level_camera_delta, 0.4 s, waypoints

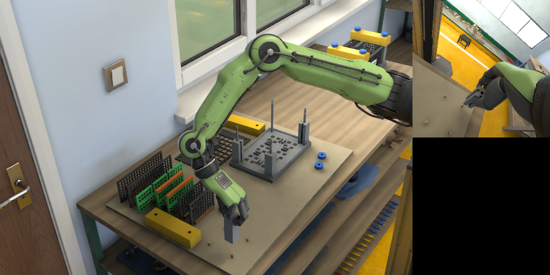R 16 876 949, -1 100 0, 79 1 -61, 22, tips 15 28 124, 24 65 125, 6 65 125, -10 42 56. Base. Camera 1037, -3 55 83, 100 6 0

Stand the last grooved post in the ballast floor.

R500499501500500500485t501520494i499489497m501491497r500501500 B456500501
